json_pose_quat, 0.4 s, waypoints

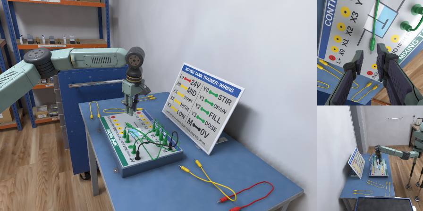R 804 -70 146, 5 14 -99, -99 -12 -7, 25. Base. Camera 281 -705 560, 67 61 -43, 69 -72 6
{"arm": {"position": [0.804, -0.070, 0.146], "rotation": [0.070, -0.748, 0.659, 0.030], "gripper": 0.025}, "base": [0.000, 0.000, 0.000]}

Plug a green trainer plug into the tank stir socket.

{"arm": {"position": [0.802, -0.059, 0.118], "rotation": [0.071, -0.724, 0.679, 0.102]}}
